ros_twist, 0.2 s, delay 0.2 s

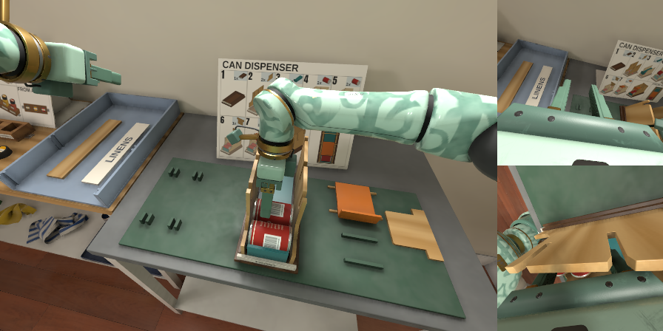R 445 30 107, -21 0 -98, 98 1 -21, 76. L 504 367 325, 82 1 -57, 2 -100 0, 36. Base. Camera 164 17 507, 67 14 -73, 20 -98 0

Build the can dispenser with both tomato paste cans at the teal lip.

right_twist: {linear: {x: -0.017, y: -0.001, z: 0.167}, angular: {x: -0.01, y: 0.02, z: 0.00}}
right_gripper: {position: 0.076}
left_twist: {linear: {x: 0.000, y: 0.000, z: 0.000}, angular: {x: 0.00, y: 0.00, z: 0.00}}
left_gripper: {position: 0.036}
cmd_vel: {linear: {x: 0.000, y: 0.000}, angular: {z: 0.00}}
